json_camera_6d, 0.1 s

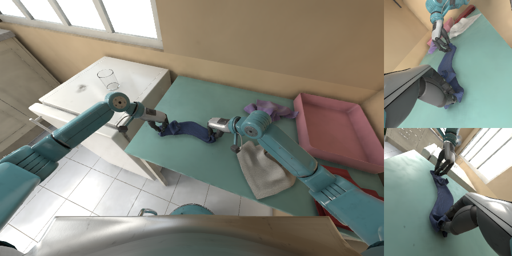R 92 32 584, -9 50 86, -73 -62 29, 0, tips 15 36 125, 22 50 125, 4 50 126. L -140 7 602, 7 56 82, -97 23 -8, 0, tips 15 -35 125, 21 -49 125, 4 -48 126. Base. Head 0 55. Camera 1334, 0 -58 -82
{"right": {"position": [0.092, 0.032, 0.584], "rotation": [-0.674, 0.604, -0.425, -0.733, -0.617, 0.286], "gripper": 0.000, "thumb": [0.015, 0.036, 0.125], "index": [0.022, 0.050, 0.125], "middle": [0.004, 0.050, 0.126]}, "left": {"position": [-0.140, 0.007, 0.602], "rotation": [0.232, 0.794, -0.562, -0.970, 0.229, -0.077], "gripper": 0.000, "thumb": [0.015, -0.035, 0.125], "index": [0.021, -0.049, 0.125], "middle": [0.004, -0.048, 0.126]}, "base": [0.000, 0.000, 0.000], "head": [0.000, 0.959]}

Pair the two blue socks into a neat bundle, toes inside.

{"right": {"position": [0.093, 0.035, 0.587], "rotation": [-0.675, 0.602, -0.427, -0.733, -0.614, 0.292], "gripper": 0.000, "thumb": [0.017, 0.060, 0.116], "index": [0.019, 0.035, 0.119], "middle": [0.005, 0.042, 0.122]}, "left": {"position": [-0.128, -0.012, 0.582], "rotation": [0.223, 0.793, -0.566, -0.974, 0.202, -0.101], "gripper": 0.000, "thumb": [0.017, -0.060, 0.116], "index": [0.019, -0.034, 0.118], "middle": [0.005, -0.040, 0.121]}, "base": [0.000, 0.000, 0.000], "head": [-0.001, 0.958]}
